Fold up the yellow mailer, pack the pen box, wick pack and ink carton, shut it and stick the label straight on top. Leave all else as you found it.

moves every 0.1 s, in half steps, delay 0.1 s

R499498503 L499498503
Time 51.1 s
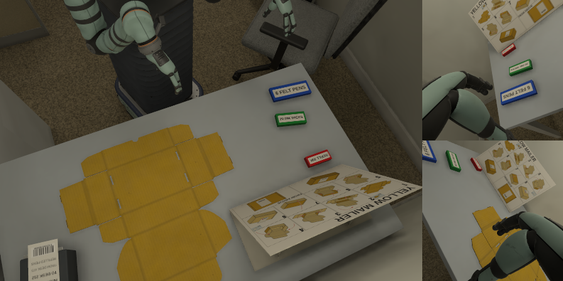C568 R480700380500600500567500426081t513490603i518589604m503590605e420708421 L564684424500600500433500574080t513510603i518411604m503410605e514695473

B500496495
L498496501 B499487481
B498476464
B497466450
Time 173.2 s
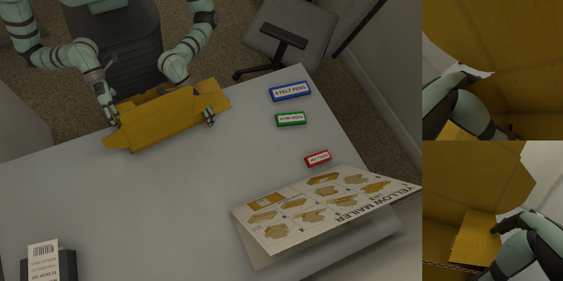C568 R441720362541589482512475404081t514493602i518580606m502594604e360723416 L503734363501592461410518541080t515504603i518411604m503410605e510717457

R509508500i499497500m504491503 Li500501501
Ri499498500m504490503 Li500502501
Li500502500
Ri499496501m505488503
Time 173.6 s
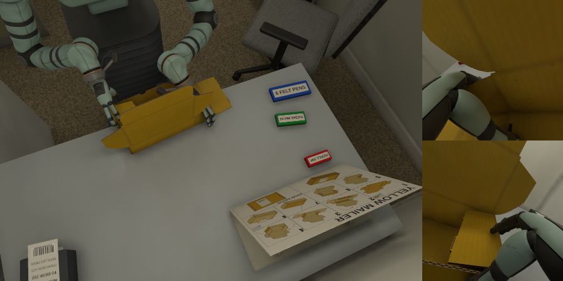C568 R441720362541589481512474404081t514493602i518580606m502594604e360723416 L503734363501592461410518541079t515504603i518413604m503410605e510717457

Li500501500
Ri499497501m505487503 Li499502501
Ri499499500m505486503 Li499504501
Li499505501
Ri499500500m505485503 Li500504501
Rm505484503 Li500503501
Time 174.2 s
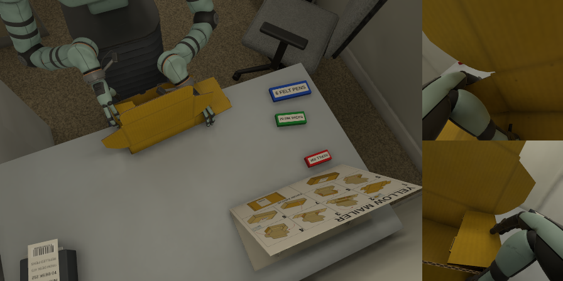C568 R441720362541589481512474404081t514493602i518580606m503593605e360723416 L503734363501592461410519541077t515504603i517418605m503410605e510717457

Li500503501
Rt500501500i498501499m505483502 Li500503501
Rm505482502
Ri499502499 Li500502500
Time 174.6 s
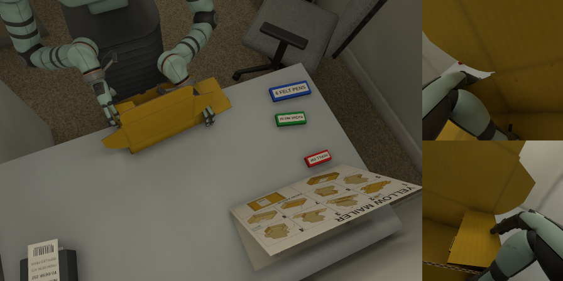C568 R441720362541589481512474404081t514493602i517580606m503593605e360723416 L503734363501592461410518541076t515504603i517420606m503410605e510717457

Rm505481502
Ri499500500
Rm505480502
Ri499499500
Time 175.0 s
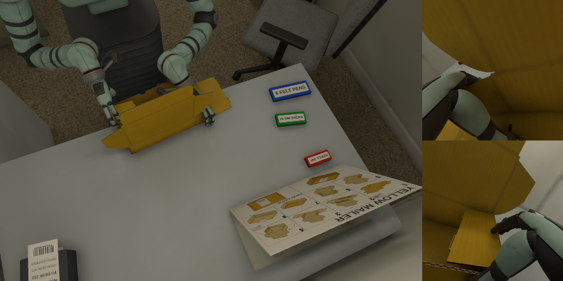C568 R441720362541589481512474404081t514493602i517581606m503592605e360723416 L503734363501592461410518541075t515504603i517421606m503410605e510717457

Rm505479502
Ri499498500 Li501501500
Ri500498501m505478502
Ri500497501
Rm505478502
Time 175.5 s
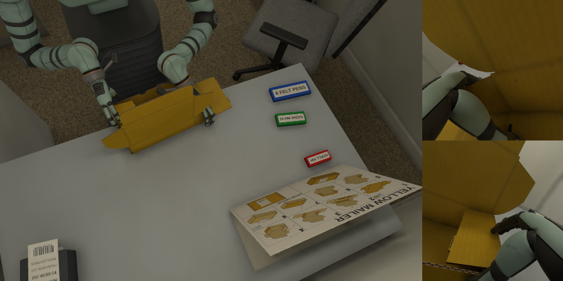C568 R441720361541589481512474404081t514492602i517580606m503592605e360723416 L503734363501592461410518541075t515504603i518422606m503410605e510717457

Rm505477502 Li500501501
Li499501501
hold
Rm504476501
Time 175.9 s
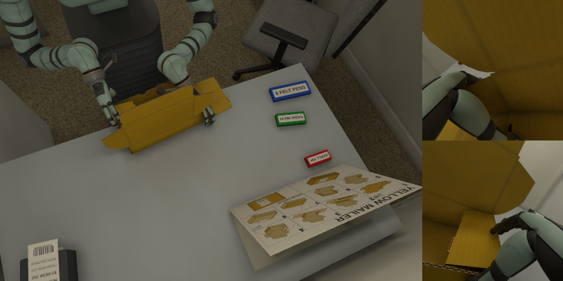C568 R441720361541589481511474404081t514492602i518580606m504592605e360723416 L503734363501592461410518541075t515504603i518422607m503410605e510717457

hold
Ri499498500
Rm504475501 Li500499500
hold
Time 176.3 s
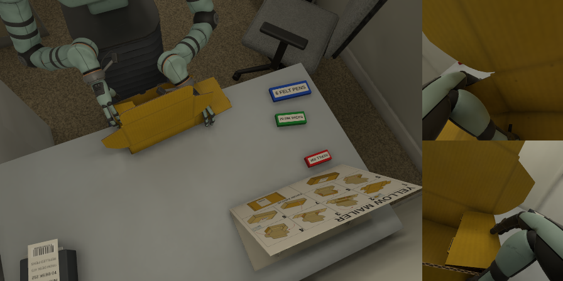C568 R441720361541589481511474404081t514492602i518579606m504591605e360723416 L503734363501592461410518541075t515504603i517421607m503410605e510717457

Li500498499
Li500498499
Rt500502501m503474501
Li500498500
Li500499500
